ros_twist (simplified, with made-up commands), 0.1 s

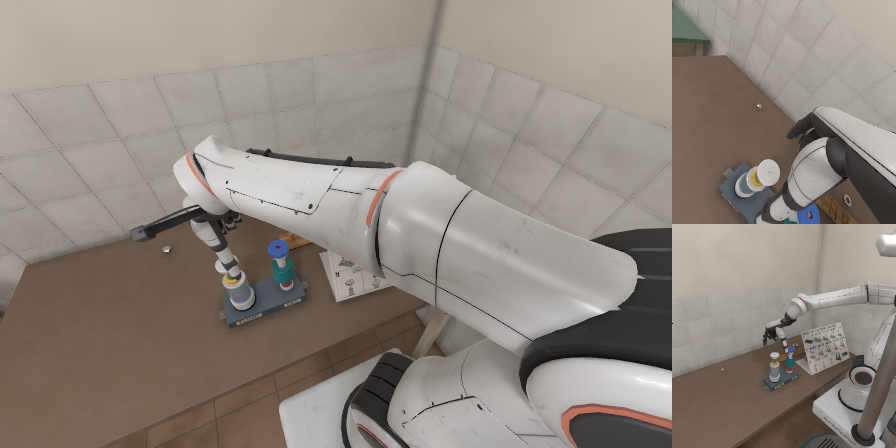R 472 209 265, -2 2 -100, 97 25 -1, 96, tips 21 -13 176, 21 147 176, 9 62 105, -14 57 93, -30 56 84. Base. Camera 15 125 737, 64 -28 -71, -40 -92 0

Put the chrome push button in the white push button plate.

twist: {linear: {x: 0.000, y: 0.000, z: 0.000}, angular: {x: 0.00, y: 0.00, z: 0.00}}
gripper: {position: 0.099}
thumb: {thumb_x: 0.000, thumb_y: 0.000, thumb_z: 0.000}
index: {index_x: 0.000, index_y: 0.000, index_z: 0.000}
middle: {middle_x: 0.000, middle_y: 0.000, middle_z: 0.000}
ring: {ring_x: 0.000, ring_y: 0.000, ring_z: 0.000}
little: {little_x: 0.000, little_y: 0.000, little_z: 0.000}
cmd_vel: {linear: {x: 0.000, y: 0.000}, angular: {z: 0.00}}
